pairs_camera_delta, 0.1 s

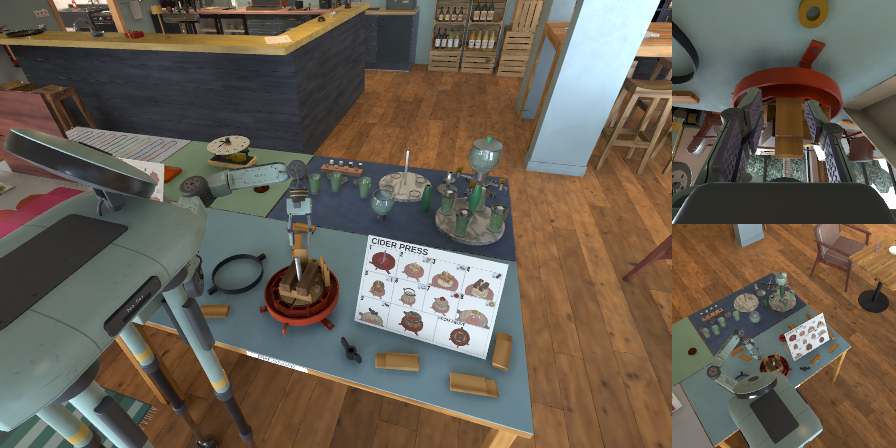R -125 56 1251, 4 100 2, 100 -4 -1, 46. Base. Camera 952, -4 -79 -62

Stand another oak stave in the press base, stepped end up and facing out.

position x=-5 y=-6 z=+16 rotation rx=+9.0 ry=-1.1 rz=+0.0 grip=+9 | base forward=+0 left=+0 turn_left=+0.0
